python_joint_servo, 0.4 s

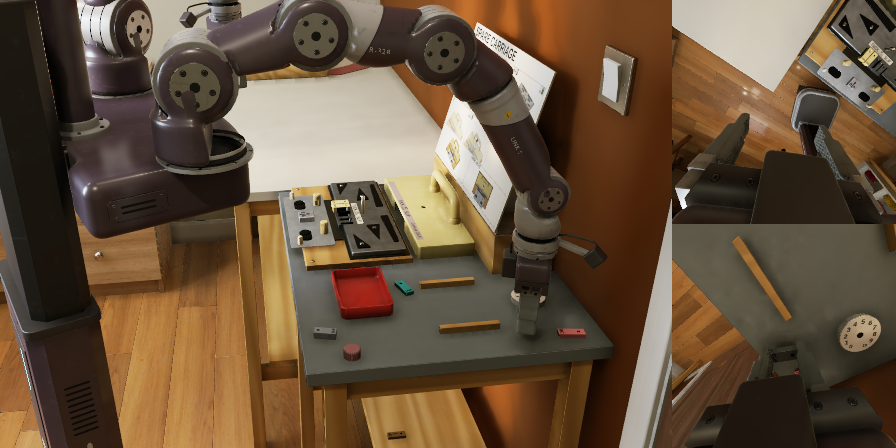R joints 25 70 18 62 0 30 -158, 495 -391 34, 1 0 -100, 73 69 0, 35. L joints 32 9 27 111 0 33 -32, 335 359 280, 0 0 -100, 0 -100 0, 94. Torso joints 822. Base. Camera -260 -1066 688, 46 77 -45, 85 -52 -1
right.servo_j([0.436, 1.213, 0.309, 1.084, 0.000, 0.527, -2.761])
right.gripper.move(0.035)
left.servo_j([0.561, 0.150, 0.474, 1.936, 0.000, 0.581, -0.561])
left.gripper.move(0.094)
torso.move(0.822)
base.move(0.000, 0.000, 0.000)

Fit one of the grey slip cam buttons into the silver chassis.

right.servo_j([0.306, 1.052, 0.387, 1.253, -0.003, 0.448, -2.469])
right.gripper.move(0.026)
left.servo_j([0.561, 0.151, 0.474, 1.935, 0.001, 0.582, -0.562])
